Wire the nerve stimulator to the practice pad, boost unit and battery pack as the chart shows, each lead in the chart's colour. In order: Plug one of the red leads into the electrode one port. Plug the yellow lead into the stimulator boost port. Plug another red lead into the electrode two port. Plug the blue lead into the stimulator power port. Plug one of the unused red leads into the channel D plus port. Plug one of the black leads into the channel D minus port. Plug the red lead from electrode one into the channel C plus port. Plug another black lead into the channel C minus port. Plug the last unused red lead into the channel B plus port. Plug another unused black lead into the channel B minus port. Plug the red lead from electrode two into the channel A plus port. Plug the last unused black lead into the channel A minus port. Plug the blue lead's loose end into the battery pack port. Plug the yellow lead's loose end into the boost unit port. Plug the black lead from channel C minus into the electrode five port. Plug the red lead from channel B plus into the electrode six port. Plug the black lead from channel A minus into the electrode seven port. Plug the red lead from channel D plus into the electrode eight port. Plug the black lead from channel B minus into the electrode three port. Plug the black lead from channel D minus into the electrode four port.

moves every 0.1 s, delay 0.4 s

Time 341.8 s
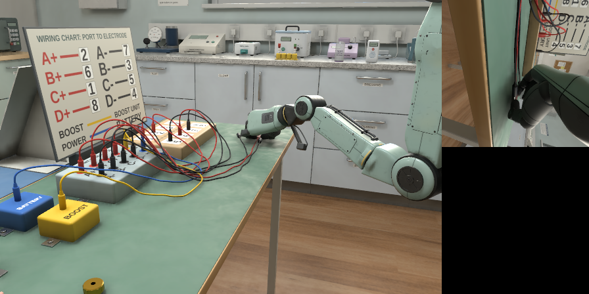C518 R533589559501555583400495504001t522542629i524571632m508552590r487548579e611578446

Ri503485492m500500496
Rt503516492i503484492m500500496r500500497
R501506499m500500496r500500497
Rt503516491m500500496r500500497
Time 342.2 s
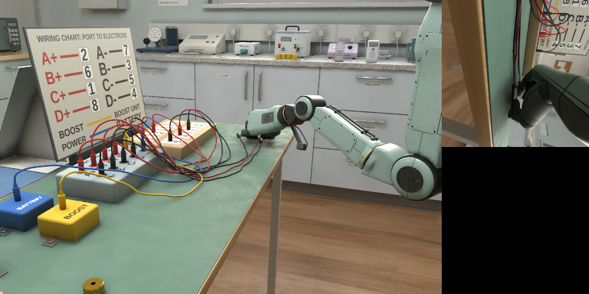C518 R533589559501555583400495504000t522543628i525569630m508552587r487548577e611578446

Rt503516491i501483491m500500496r500501497
hold
Rm500501497r500501497
hold
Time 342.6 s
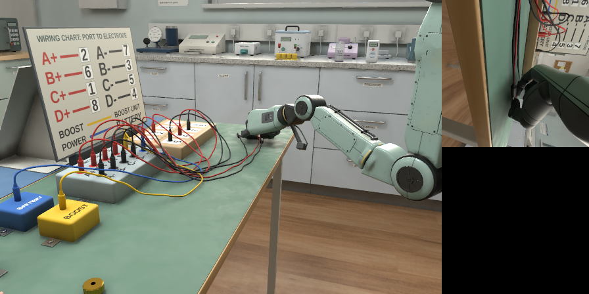C518 R533589560501555583400495504000t522544628i528569631m508552582r487548573e611578446

hold
Rt504517490m500502498r500501498
hold
hold
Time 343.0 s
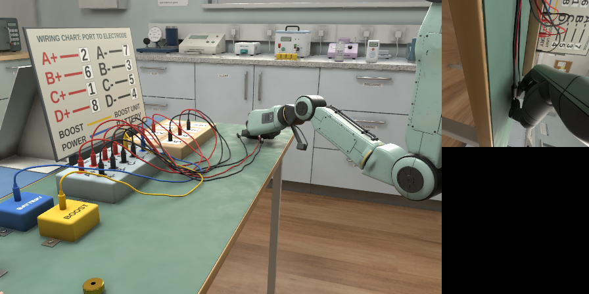C518 R533589559501555583400495504000t521544629i524569631m508554576r487550568e612578446

R501504499
R500492497
R498478495499500499500
R490462496496501501500
R482456498491502503500t503516491i503485492r500501500
R477459502484504505500t503518489i503484490
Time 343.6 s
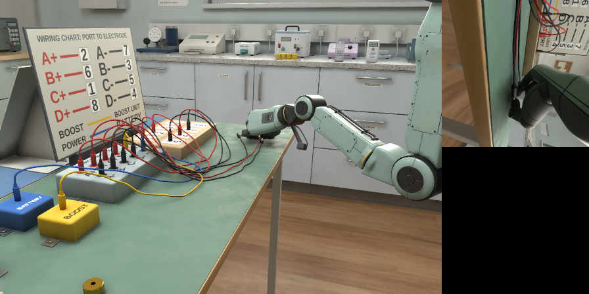C518 R533587558501556583400496504000t522544629i524568631m508555575r487551567e611578446

R476466505479506506500
R475470506477506507500
R474472506477506507500t504517490i500483490
R474473507476506507500
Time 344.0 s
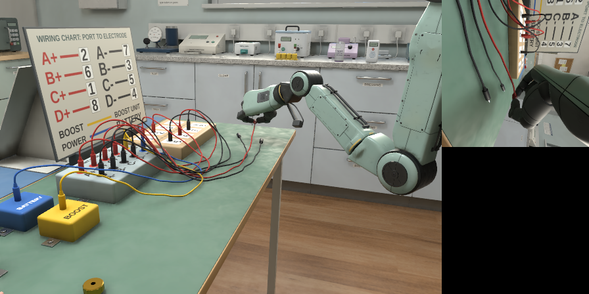C518 R525569558501570572401492509000t522544629i527568631m508555575r487551567e602578458

R471476508474507508500
R469481510472507509500
R469488510471507510500
R469494509471508510500
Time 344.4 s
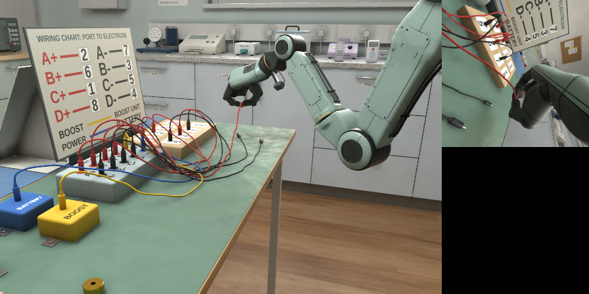C518 R515559559499588547403488521000t522544629i524568631m508555575r487551567e585570480

R471501509471508510500
R472507510472507510500
R471513510472508510500
R470520509473508510500
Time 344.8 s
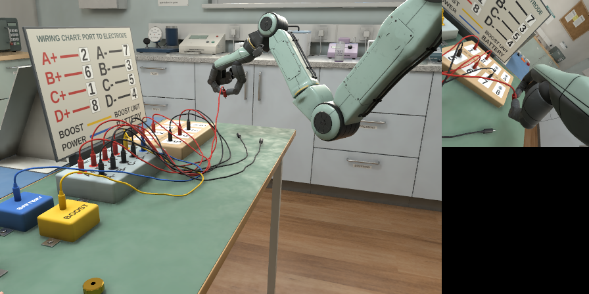C518 R499554562488599500409489539000t522544629i524568631m508555575r487551567e574557498

R472530507479506508500
R476538505487504506500
R485538503494503504500
R495533501
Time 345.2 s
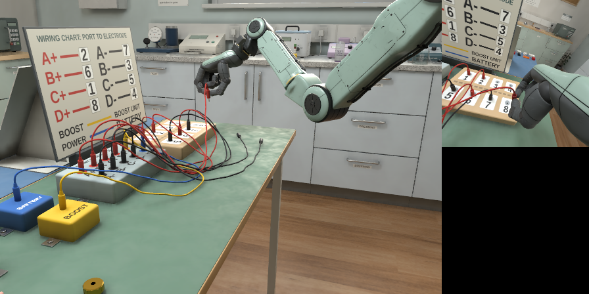C518 R487558564476591465414497551000t522544629i524568631m508555575r487551567e571549508

R500521500
R500509499t504518489i503484490
Rt504517490i503485491
R500502499t503513493i502489494r500501499
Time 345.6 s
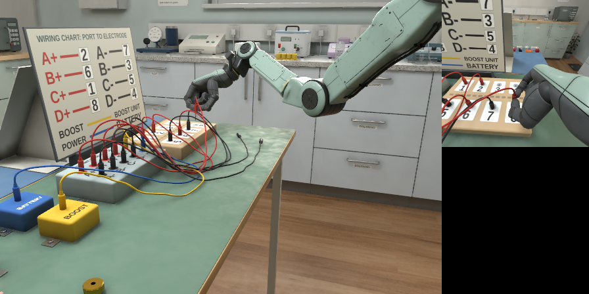C518 R480572565471584454416500554000t522544629i524568631m508555575r487551567e571548508

Rt502508495i498493496m500500499
hold
hold
Rm500500501r500500501
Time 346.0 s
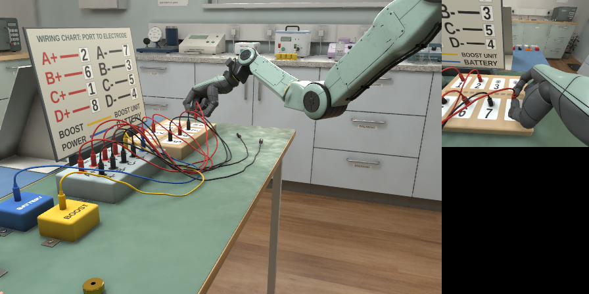C518 R480574565470584455416499554000t523544629i528568631m508555575r487552567e571549507

R500501500
R501502501501501499500
R501503502
R500503501501500499500
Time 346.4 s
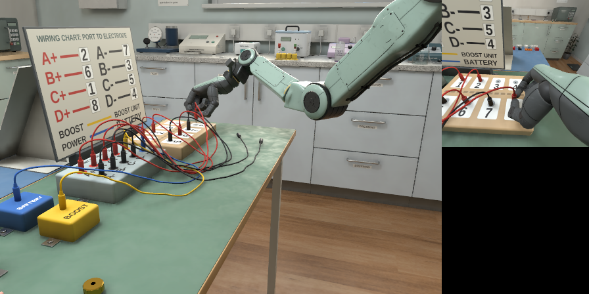C518 R480575565470584455416499554000t523543629i524568631m508555575r486552567e571549507

R500504500
R500504499
R500505499
R500504500
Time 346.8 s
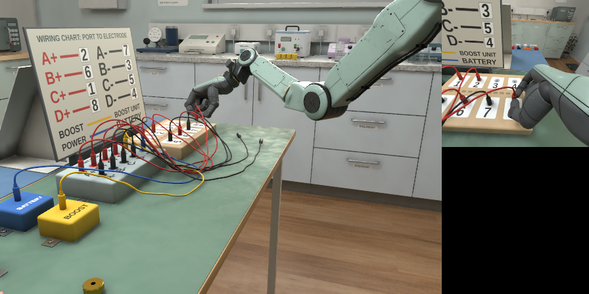C518 R480576565471585457416499555000t523543629i524568631m508555576r486552567e571549507

R500504500
hold
R500502499
Rr500499500
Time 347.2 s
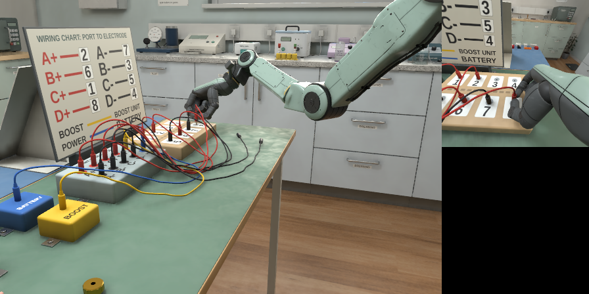C518 R480577565471585457416499555000t523543629i524568631m508555576r486552567e571550507

Rt501510495
Rt501512494i502491496
Rt501513493i502489495
Rt502515492i503488494
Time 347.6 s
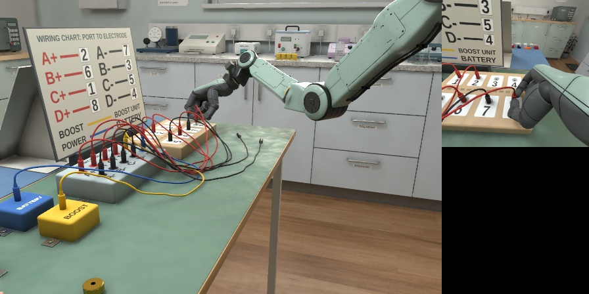C518 R480577565471585457416499555000t523543629i524568631m508555576r486552567e571550507

Rt502516491i503486492
R500502499t502518490i502484491
R499503499501500500500i499484490
R498504499t503518490
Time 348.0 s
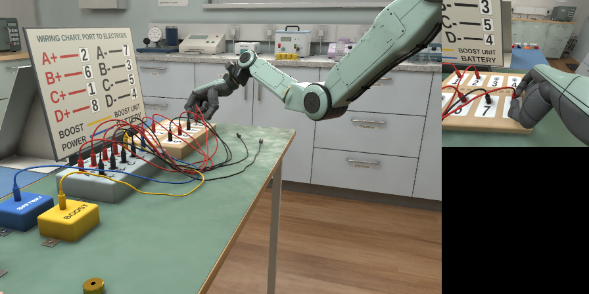C518 R481577565471585457416499555000t523544629i525568631m508555576r486552567e571550507

R499505499501500499500
hold
R500505500
hold
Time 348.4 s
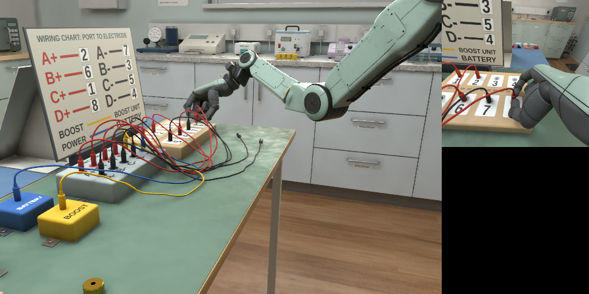C518 R480578565471586457416499555000t523544629i525568631m508555576r486552567e571550506

R500503499501500499500
R500505498502500499500
R500507498502500499500
R500510498502500498500
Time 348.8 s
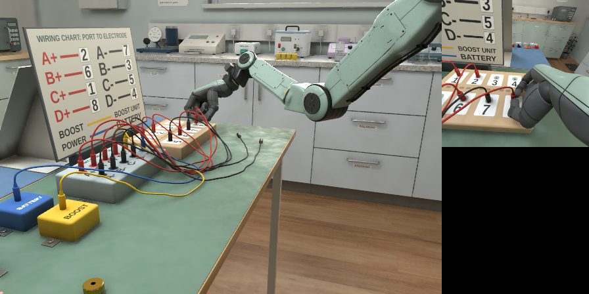C518 R481578565471586458416499555000t524544629i525568631m508555576r486552567e571550506

R500513497503500497500
R500515497503500497500
R500516496502500497500
R499515496502500497500
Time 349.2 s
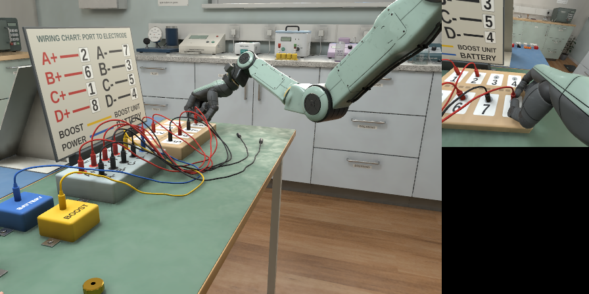C518 R481579565472588461416498555000t524544628i525568631m508555576r486552567e571551506

R499514496t500516492i503483490
hold
hold
hold
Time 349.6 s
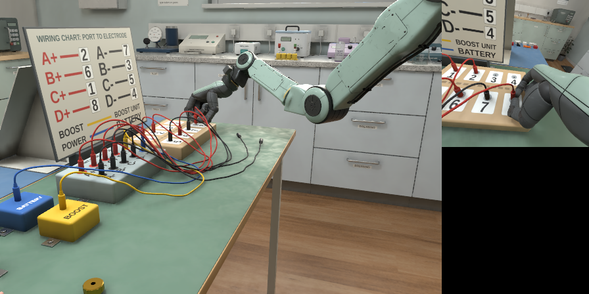C518 R481581566475590465417498555000t524545627i525568631m508555576r486552567e571552504

Ri502487494
Rt501515492i502488495
R498505497t500507497i500494498
R498501497500499500500t499500500i497499499
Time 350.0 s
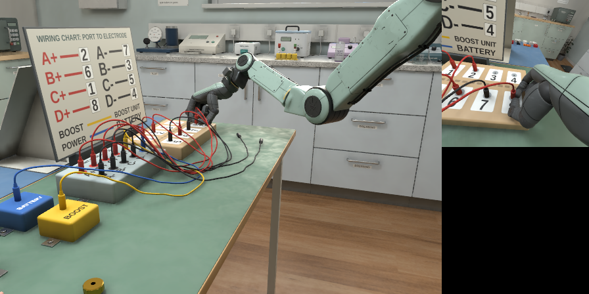C518 R481582566475590464417499555000t524545628i525565628m508555576r486552567e571552504

R499499497i496500499
R499499498t499499499i499501499
R500498498499500501500t500498499
R500496499498500502500t500497500i500502500
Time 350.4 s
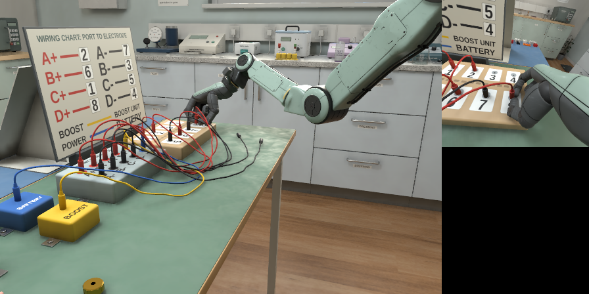C518 R481581566476590464416500555000t524544628i526566629m508555576r486552567e571551504

R499493498498500502500t500495500i499506499m500499502r500499502
R498491498497500502500t499496501i499507500m500498507r500498506
R498493497497500502500t499497501i499506501m500498509r500497508
R498496497498500501500t499498501i499502502m500499509r500498508
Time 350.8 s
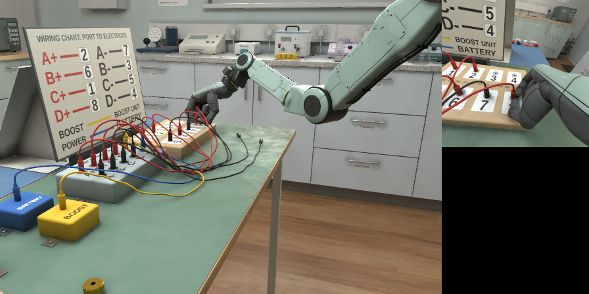C518 R481580565474589462416500555001t524542628i525569629m508555576r486551567e571551505

R498499497i500500501m500500506r500499506
R498500497m500500504
hold
R499501499r500500501
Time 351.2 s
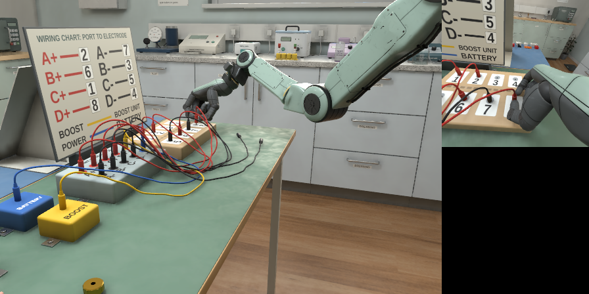C518 R480577564473587459416500555006t523538629i524575630m508552585r487548576e571551505

hold
Rm499500501
hold
R500500499
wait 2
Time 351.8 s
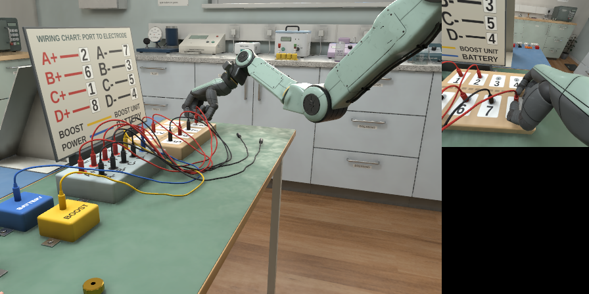C518 R480577564473587459416500555007t522537629i524575630m508552589r487548580e571551505

hold
Rt500504500i500496500
R500501500t500505500i500495500
hold
R500501500t500503500i501495500
Rt500498500i501495500
Rt500502498i501496498m500500499
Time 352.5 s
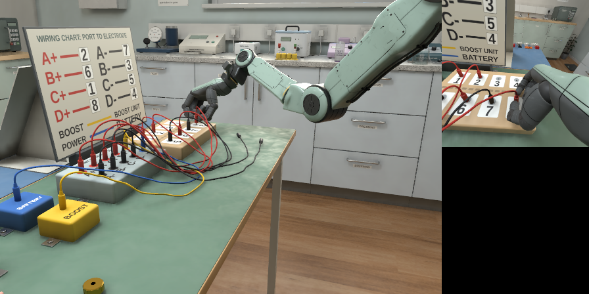C518 R480577564473587459416500555002t522540629i524572631m507552590r487548580e571551505

Rt501510494i501492494m501500497r500500497
Rt502517491i502487491m501500496r500500496
Rm500500496
Rt502516492i503484491m500500496r500500496
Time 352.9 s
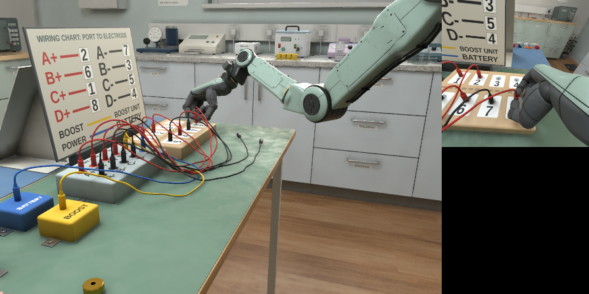C518 R480577564473587459416500555001t522540629i525569631m507552589r487548580e571551505

R501501500m500500496
Rt503516492m500500496r500500497
R500502499m500500496r500501497
R499504500
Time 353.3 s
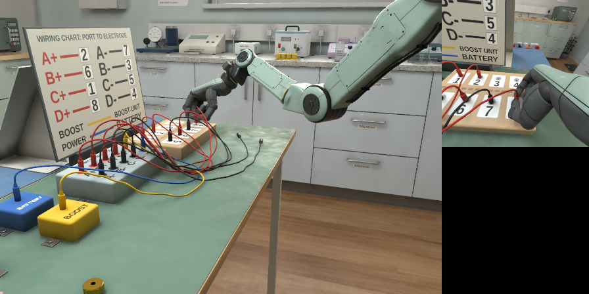C518 R480577564473587459416500555000t522543628i524569630m508552585r487548576e571551505

R499504500t504515493m500500497r500501497
R499504500
Rm500501498r500501498
R499504500
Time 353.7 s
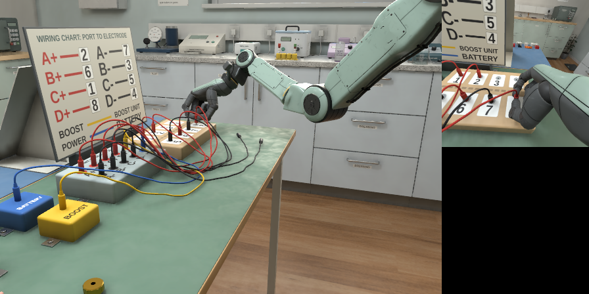C518 R480577564473587459416500555000t521544627i529567630m508552580r487549571e571551505

Ri499485490m500502498r500502499
R499505500
R500507500
R501510500
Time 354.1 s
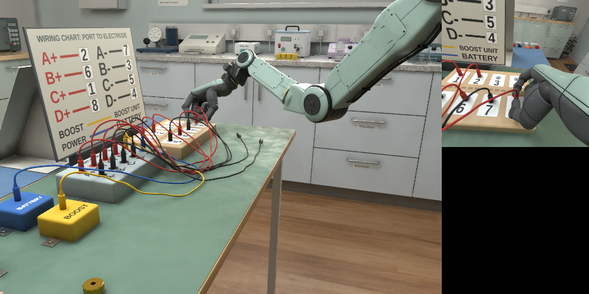C518 R480578564473587459416500555000t522544627i529567630m508553577r487550569e571551505

R502512499499500500500
R502514499
R502515498
R502516498
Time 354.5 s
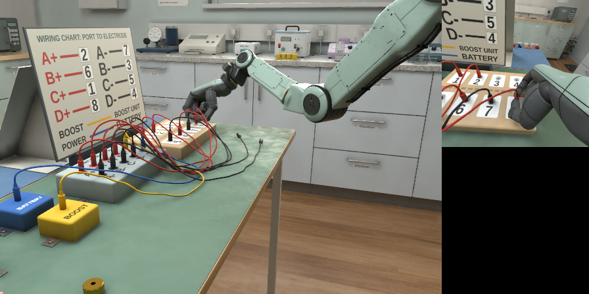C518 R479578564472587459416499555000t524542628i524568630m508554575r487552568e571551505

hold
R502510498
hold
hold
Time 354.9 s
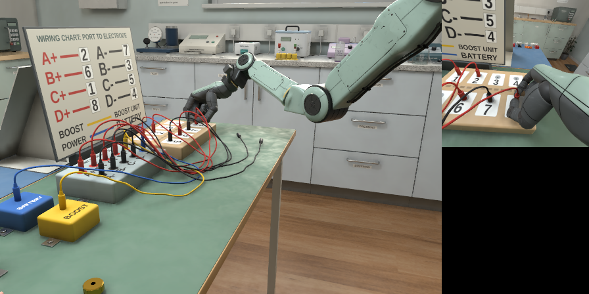C518 R480580564472587459416499555000t525543628i524569630m508554575r487552568e571551505

R501505499t500510496i502489495
R500500500t500502499i501497499
R500498501t500499500i500501500
R502498502
R504496506t500499500
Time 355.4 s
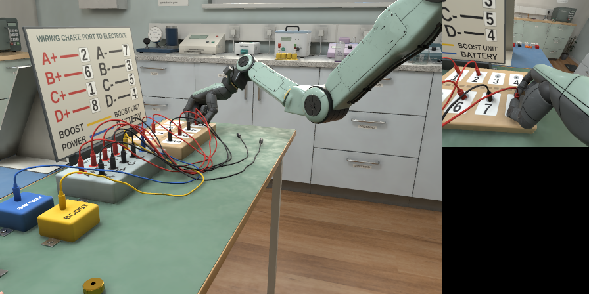C518 R480580564472587459416499555000t525543628i524569630m508554575r487552568e571551505

R506492509i500501499
R509486510t500497500i499503500
R512480508501499499500t499497500i499505500m500499506r500498505
R519475502507498498500t498498500m500497509r500499506
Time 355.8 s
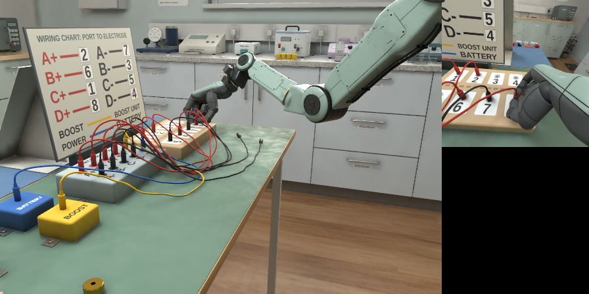C518 R481579566472587459417500555002t525541628i524570630m508554575r487552568e571550506

R525474495514496496500m500498509r500499506
R527477488520494493500t498499500m500500507r500499506
R526480485523493492500m500501505r500498505
R525485483524493491500m500500503r500499504
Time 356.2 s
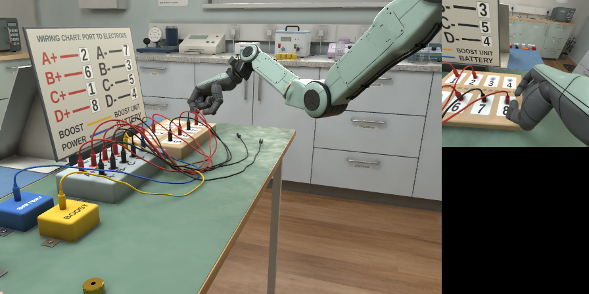C518 R486571569474589462416498554006t524539628i524574630m508553581r487550572e573549508

R526488483526492491500t500500501m500500502
R526493483526492490500t500500501
R526498482526492490500
R527504482527492490500
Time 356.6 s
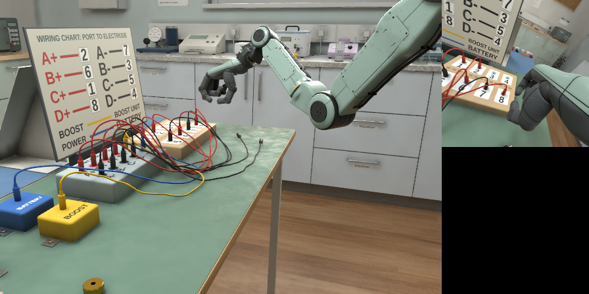C518 R499562565485599492411490545007t523538628i524575630m508552588r487548579e576557500

R527509482527492491500
R526514483526493491500
R525517484526493491500
R524522486524493491500
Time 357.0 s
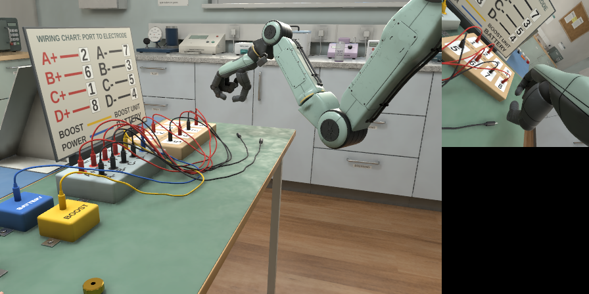C518 R511560560496595532405487529007t523538629i524575630m508552589r487549579e582567486

R524525486522494492500
R525527486520495493500
R524530487516496495500
R520533489512497496500
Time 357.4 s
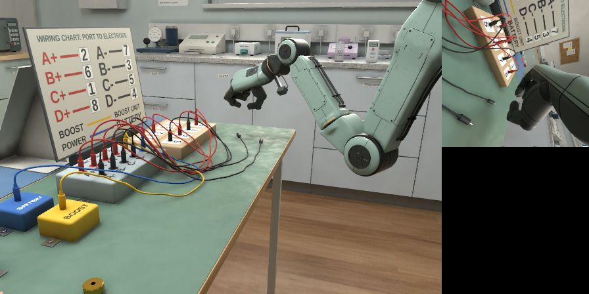C518 R523565554501576565401490514007t523538629i524575630m508552589r487549579e596576465

R512532494
R504526498502499499500
R501514499
hold
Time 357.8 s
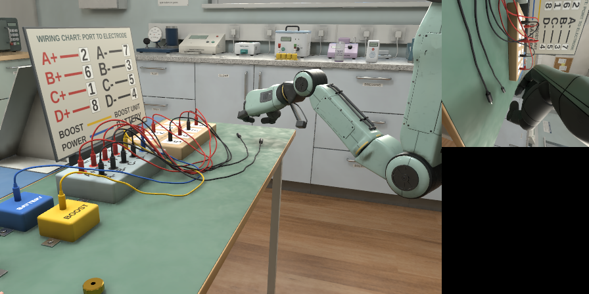C518 R533577550502558582400496506007t523538629i524575630m508552589r487549579e613578445

hold
hold
hold
hold
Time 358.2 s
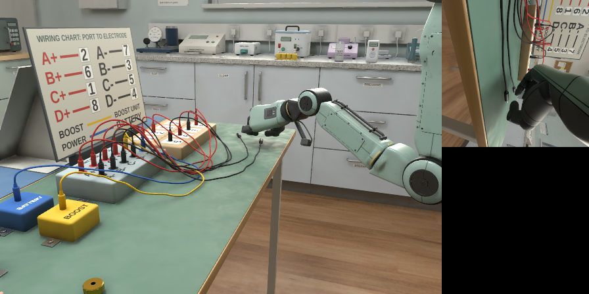C518 R534584550502556583400496505007t523538629i524575630m508552589r487549579e616578441

hold
R500507500
R499513500
R499515500
R500513499
R500510499
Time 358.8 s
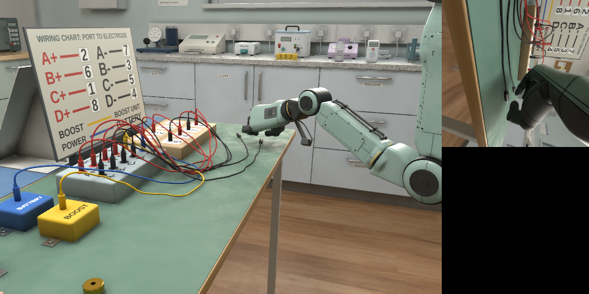C518 R534585550502556583400496505007t523538629i524575630m508552589r487549579e616578441

R500507499
R500506500
hold
hold
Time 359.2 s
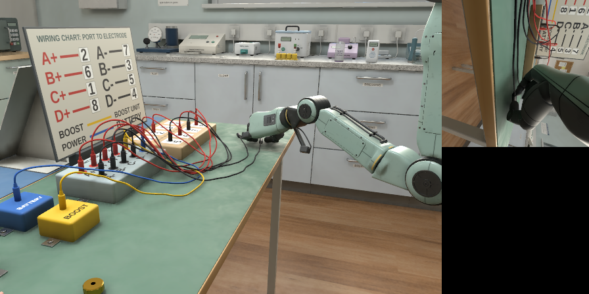C518 R534589550502556583400496505007t522538629i524575630m508552589r487549579e617578440

Rt501502501i500497501
R500506500t501504501i500496501
Rt501504500i500495500
Rt501504500i500495500
R501506500500501499500i501495500
Rt501503500i501495500
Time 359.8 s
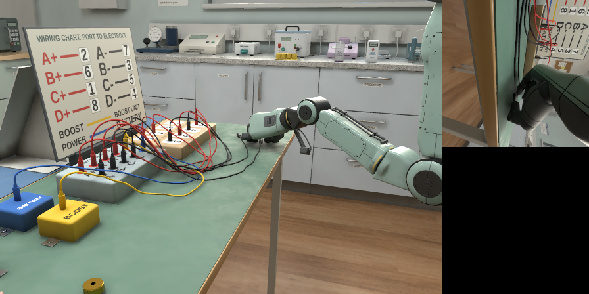C518 R534589550502556583400496505005t521539629i524574631m508552589r487549579e617578440

Rt501503500i501494500
R502507500t501500500
Rt501502498i501496498
Rt502508495i502491494m500500497r500500497
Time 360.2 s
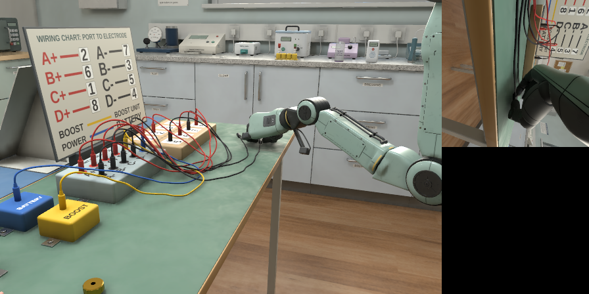C518 R533589550502556583400496505000t521543629i524572631m508552589r487549579e617578440

Rt502515492i503485491m500500496
Rt502516492i503484491r500500496
Rm500500496r500500497
Ri503483491m500500496r500500497
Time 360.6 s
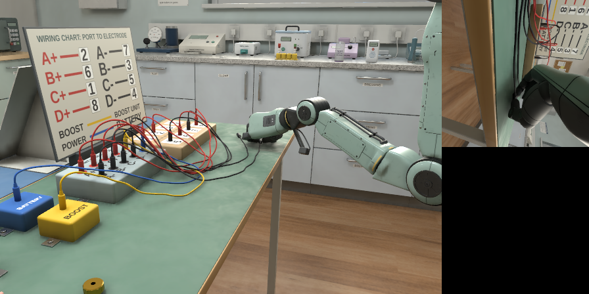C518 R533589550502555583400496506000t522544628i524570630m508552589r487549579e617578440

Rm500500496r500500497
R501508498m500500496r500501497
R501507499
Rt504516491m500500496r500501497
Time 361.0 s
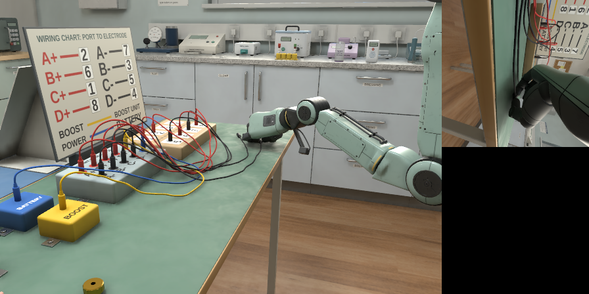C518 R533589550502555583400495506000t522545628i527570630m508552584r487549575e617578440

hold
Rm500501498r500501497
hold
hold
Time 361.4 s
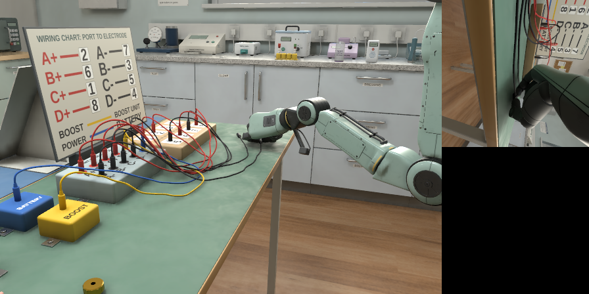C518 R534589550502555583400496506000t521545628i524570630m508552579r487550571e617578440

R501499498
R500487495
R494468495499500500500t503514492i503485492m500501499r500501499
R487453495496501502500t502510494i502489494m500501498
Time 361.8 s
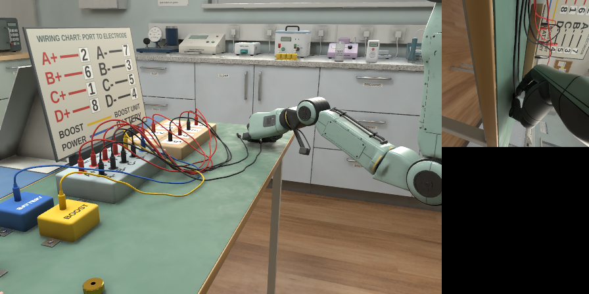C518 R534589550502555583400496506000t521545628i524570630m508553576r487551568e617578440

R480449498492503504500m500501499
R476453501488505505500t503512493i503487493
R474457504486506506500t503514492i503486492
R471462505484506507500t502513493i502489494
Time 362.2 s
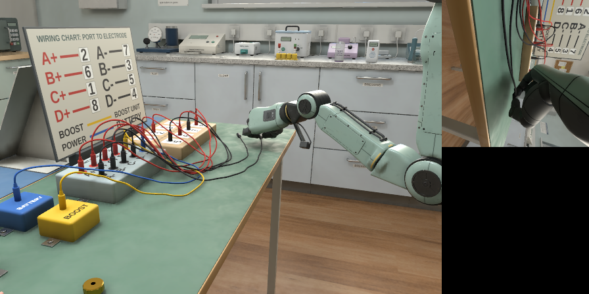C518 R531577548502558582400495506000t522545629i524569631m508554575r487552567e613578445

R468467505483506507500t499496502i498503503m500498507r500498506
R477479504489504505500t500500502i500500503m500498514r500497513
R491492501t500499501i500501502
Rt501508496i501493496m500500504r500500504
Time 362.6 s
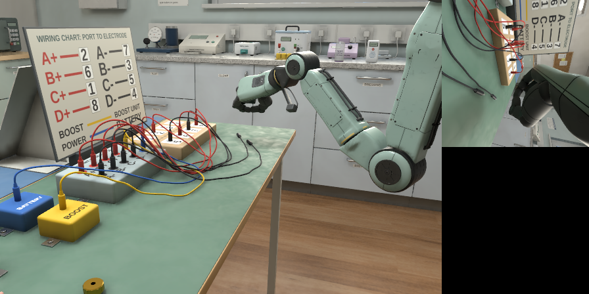C518 R521560548503571570402489514000t523549626i526563627m508555575r487552567e594576464

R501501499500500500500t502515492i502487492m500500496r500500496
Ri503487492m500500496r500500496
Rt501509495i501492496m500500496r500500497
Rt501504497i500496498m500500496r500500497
